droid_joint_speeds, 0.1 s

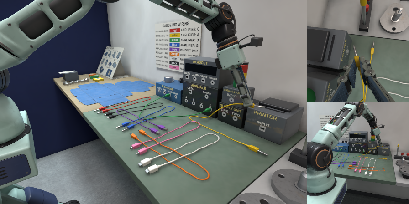R joints 19 52 12 57 -34 61 68, 704 -260 150, 17 -38 -91, -92 -39 0, 12. Torso joints 305. Base. Camera 131 -537 355, 54 77 -35, 81 -58 -3

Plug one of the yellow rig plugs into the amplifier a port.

[-0.11, -0.33, 0.14, 0.67, -0.02, -0.34, -0.26, 1.00, 0.000, 0.000, 0.000, 0.00]
